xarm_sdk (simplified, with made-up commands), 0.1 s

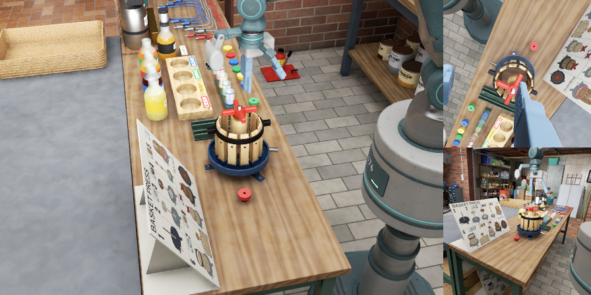R 526 -139 336, 1 0 -100, 96 29 0, 90. Camera 700 940 1034, -7 -76 -65, -100 9 -1
arm.set_servo_cartesian([526.0, -138.7, 336.0, 179.7, 0.1, 107.1])
arm.set_gripper_position(850)

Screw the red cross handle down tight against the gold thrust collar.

finish()
